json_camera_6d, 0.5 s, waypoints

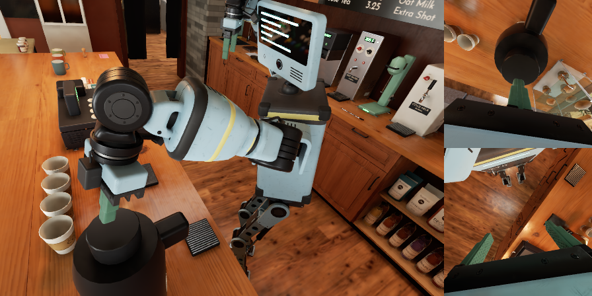R 28 -379 911, -12 79 60, -27 56 -79, 110. L -194 112 392, -31 85 42, 68 51 -53, 0. Camera 1719, 12 -79 -60
{"right": {"position": [0.028, -0.379, 0.911], "rotation": [0.955, 0.260, -0.143, -0.269, 0.556, -0.786], "gripper": 0.110}, "left": {"position": [-0.194, 0.112, 0.392], "rotation": [0.664, -0.124, 0.738, 0.681, 0.508, -0.527], "gripper": 0.000}}

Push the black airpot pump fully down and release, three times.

{"right": {"position": [0.028, -0.379, 0.910], "rotation": [0.955, 0.260, -0.143, -0.269, 0.557, -0.786], "gripper": 0.110}, "left": {"position": [-0.200, 0.161, 0.426], "rotation": [0.663, -0.127, 0.738, 0.680, 0.514, -0.523], "gripper": 0.000}}
